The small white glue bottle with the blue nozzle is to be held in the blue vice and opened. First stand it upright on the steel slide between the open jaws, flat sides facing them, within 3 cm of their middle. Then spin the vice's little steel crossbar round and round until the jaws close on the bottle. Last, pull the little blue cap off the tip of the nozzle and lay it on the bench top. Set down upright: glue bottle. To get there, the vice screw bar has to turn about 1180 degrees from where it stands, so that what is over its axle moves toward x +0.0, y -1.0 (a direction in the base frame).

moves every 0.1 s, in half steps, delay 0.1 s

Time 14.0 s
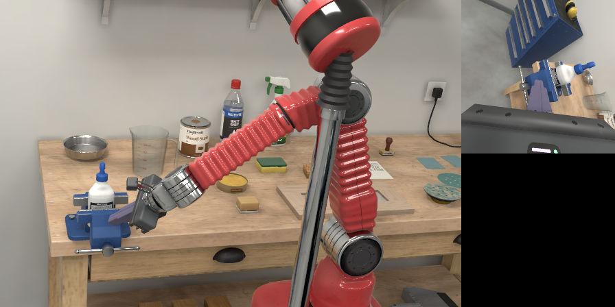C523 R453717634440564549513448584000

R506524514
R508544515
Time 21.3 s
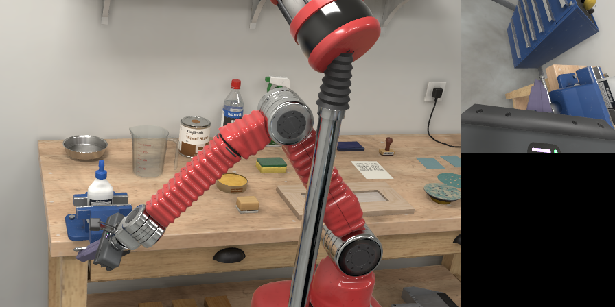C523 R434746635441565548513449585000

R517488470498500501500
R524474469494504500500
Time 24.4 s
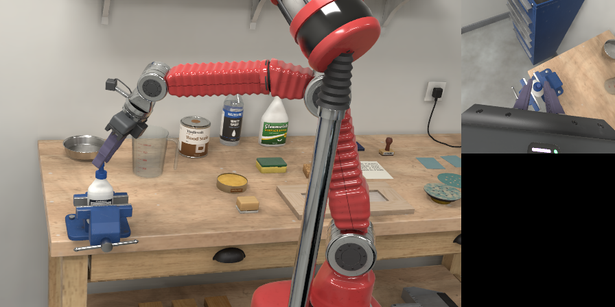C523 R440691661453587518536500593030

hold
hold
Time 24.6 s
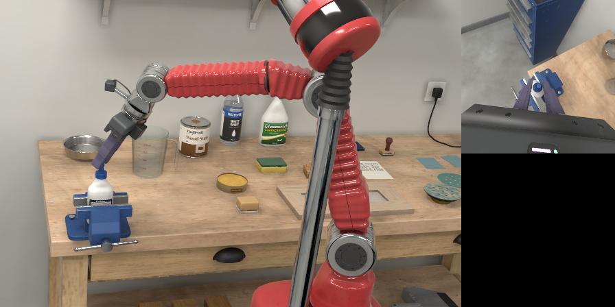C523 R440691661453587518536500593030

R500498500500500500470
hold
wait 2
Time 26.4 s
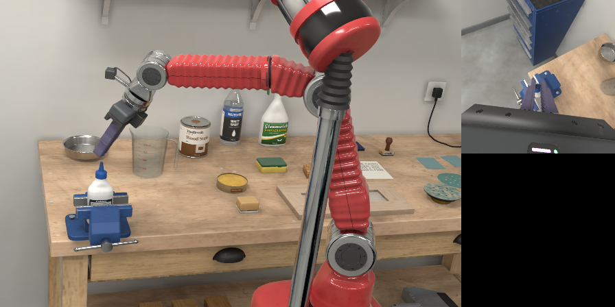C523 R440683661453587518536500593014

hold
hold
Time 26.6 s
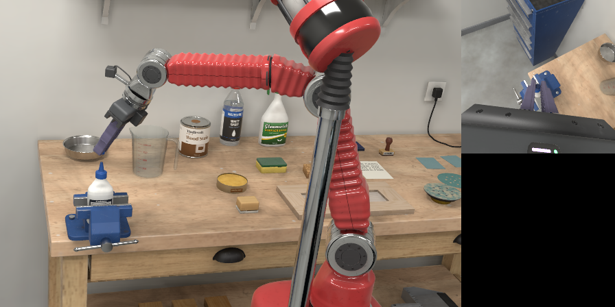C523 R440682661453587518536500593014

R511504512
R524510526500502500500
R543516546500504500500
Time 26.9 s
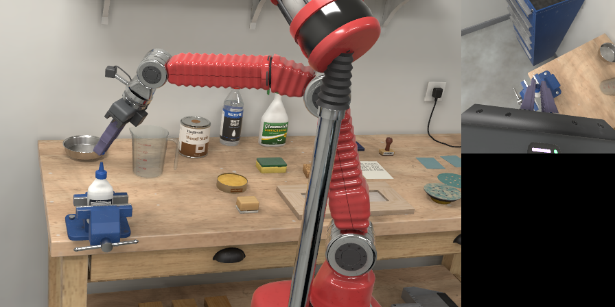C523 R440683661453587518536500593014

R556524558500506500500
R564536567500506500500
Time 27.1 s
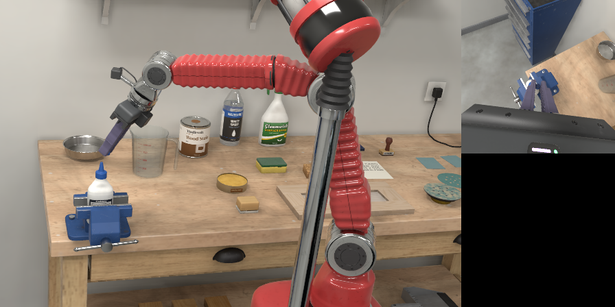C523 R444685665453587518537500593014

R566548567501508498500
R562560564501508498500
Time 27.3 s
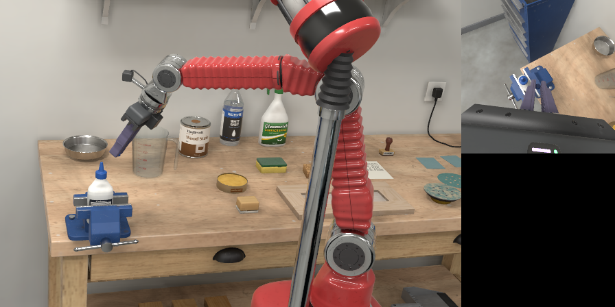C523 R450688672453586519538501592014

R557570561501508498500
R552578555501508498500
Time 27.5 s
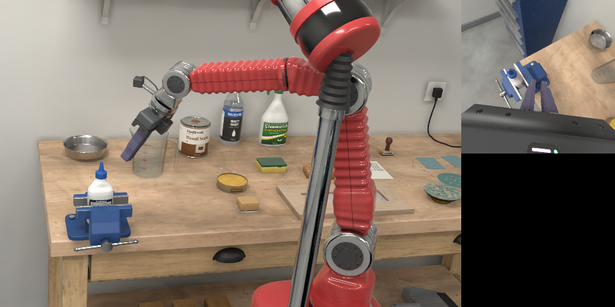C523 R457694678454587520541500591014

R549586552501508498500
R546592549501508498500
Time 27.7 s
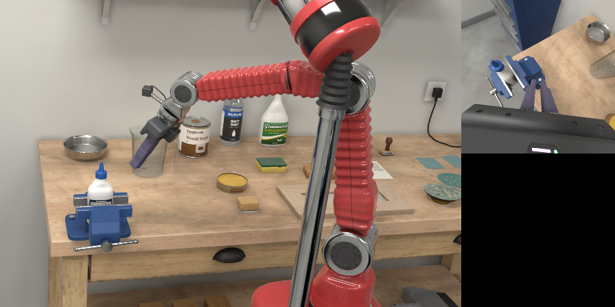C523 R462702684455587521543500590014

R545594547501508498500
R541594544500508500500
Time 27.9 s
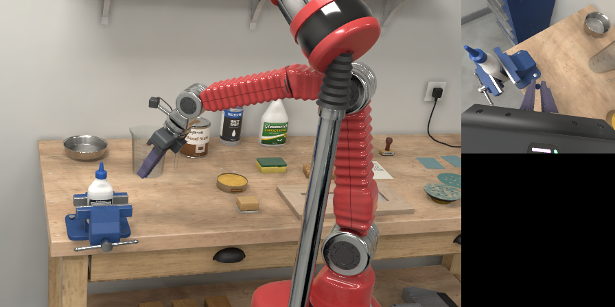C523 R466712689456587522546500589014

R541594539500506500500
R534592533500504500500
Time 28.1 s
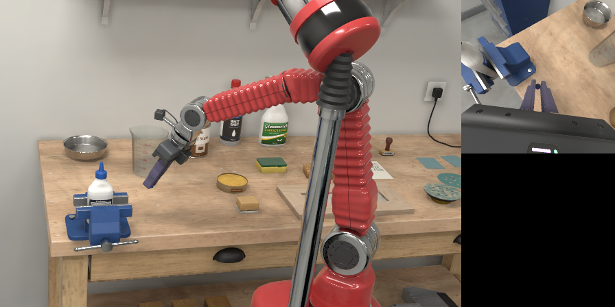C523 R471721694457587523548500588014

R527586527501504498500
R519574520
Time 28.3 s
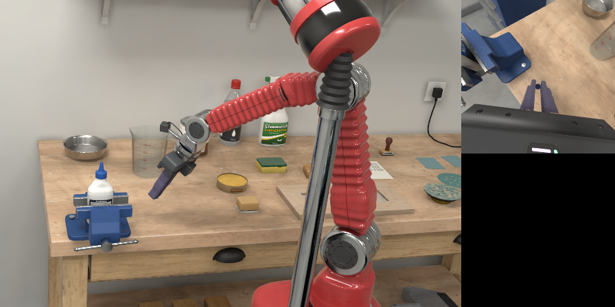C523 R474731697457587524549501587014

R513564512
R507548506
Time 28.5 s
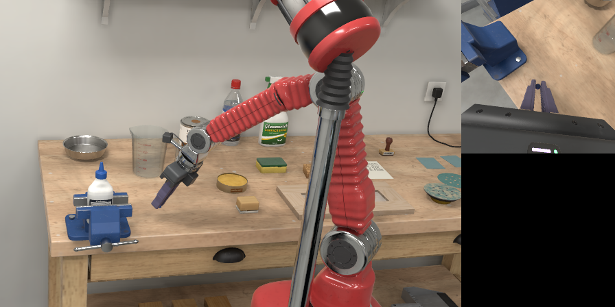C523 R476739700458587524550500587014

R504534501
R502520501
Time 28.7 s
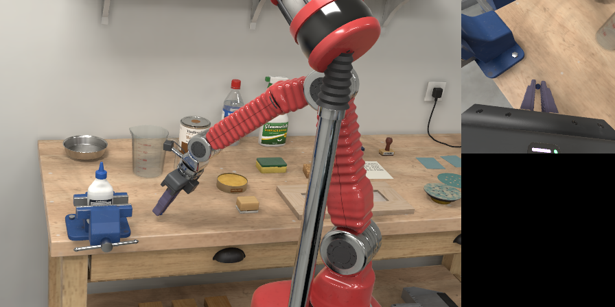C523 R477745700458587524550500586014

R500512500
hold
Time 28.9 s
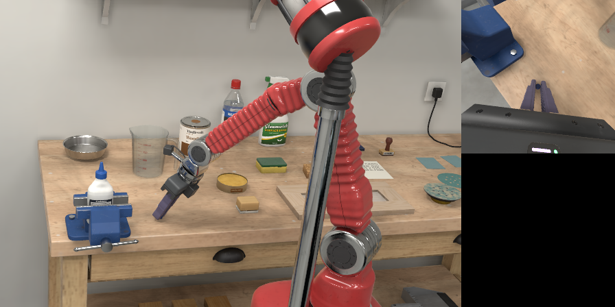C523 R477747700458587524550500586014

hold
hold
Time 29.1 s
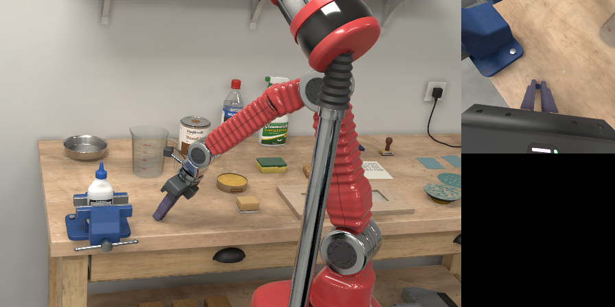C523 R477748700458587524550500586014

R500498500500500500522
hold
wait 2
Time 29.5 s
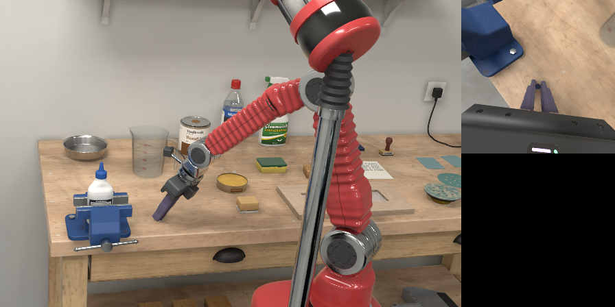C523 R477748700458587524550500586014

hold
hold
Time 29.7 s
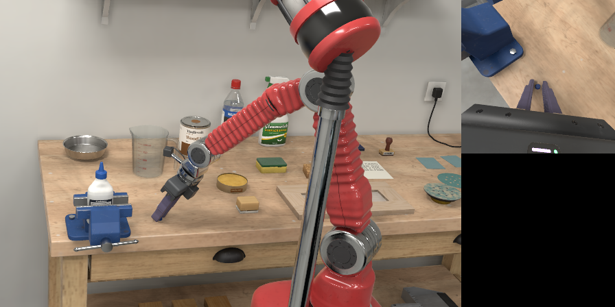C523 R477748701458587524550500586027

R502496499
R502488499
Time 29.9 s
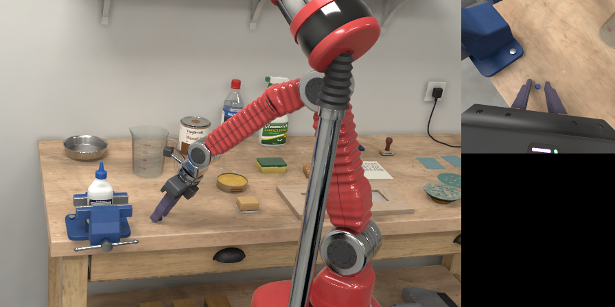C523 R477748701458587524550500586036

R505478497
R508458494
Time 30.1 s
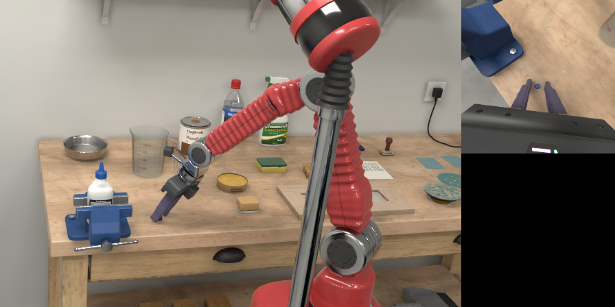C523 R477747700458587524550500586036

R515440490
R522422488
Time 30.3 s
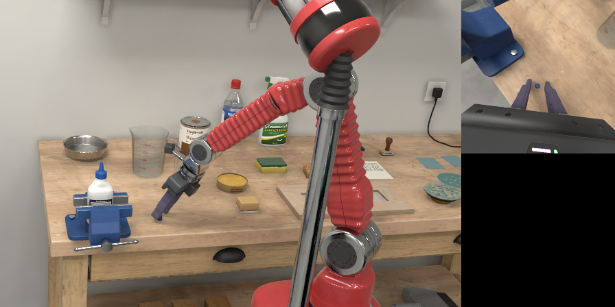C523 R478744700458587524550500586036

R527416485
R528414483
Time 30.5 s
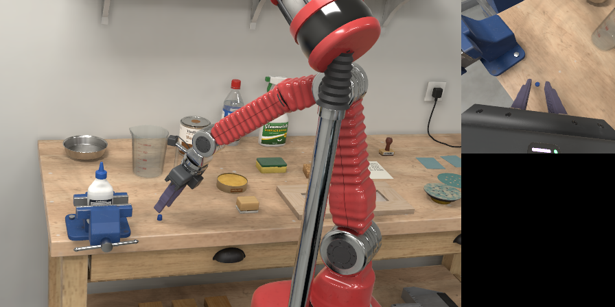C523 R480737699458587525550500586036

R528418483500500500500
R523434486
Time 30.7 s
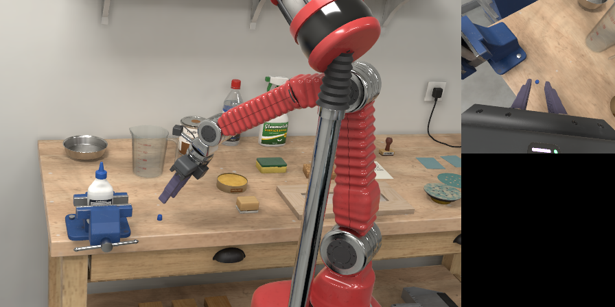C523 R483728697458587525550500586036

R515454490
R507476496
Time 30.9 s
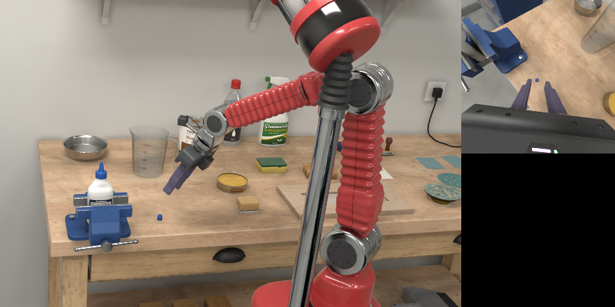C523 R486721695458587525550500586036

hold
hold
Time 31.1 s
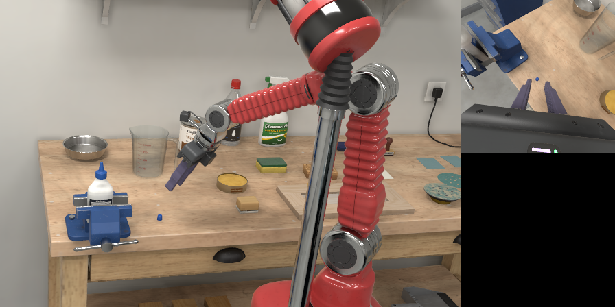C523 R487719695458587525550500586036

hold
hold
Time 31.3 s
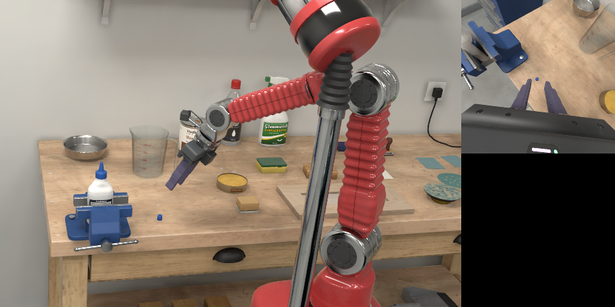C523 R487718695458587525550500586036

hold
hold
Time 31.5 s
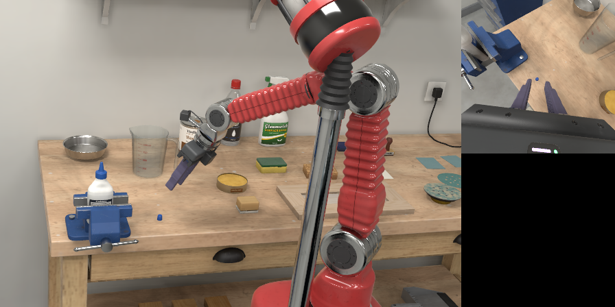C523 R487718695458587525550500586036

hold
hold
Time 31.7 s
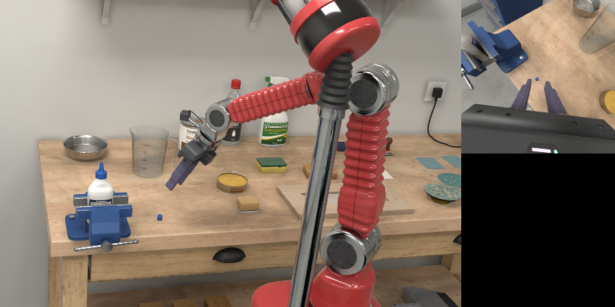C523 R487719695458587525550500586036

hold
hold
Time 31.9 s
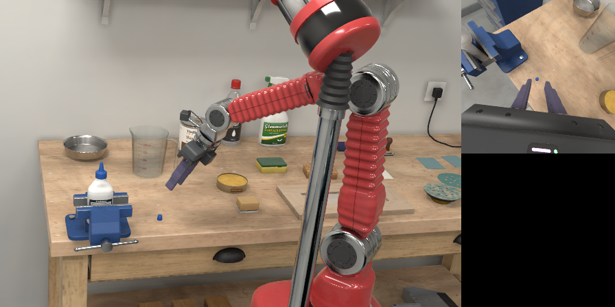C523 R487719695458587525550500586036

done
